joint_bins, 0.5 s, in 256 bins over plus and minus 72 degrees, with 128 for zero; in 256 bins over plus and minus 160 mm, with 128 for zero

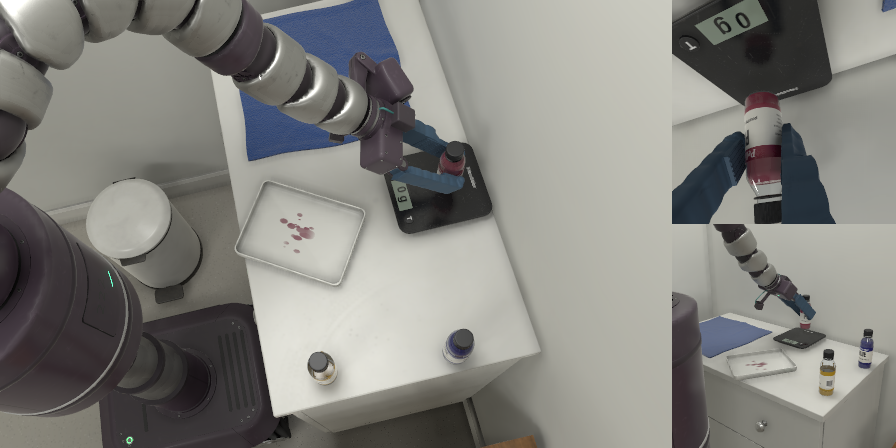R joints 0 20 -24 24 66 -7 -6, 732 95 110, 71 -18 -68, 25 97 0, 39. Torso joints 443. Camera 500 -338 1041, 2 37 -93, 97 -22 -7

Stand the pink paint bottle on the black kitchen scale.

124 131 133 127 131 125 119 65 127
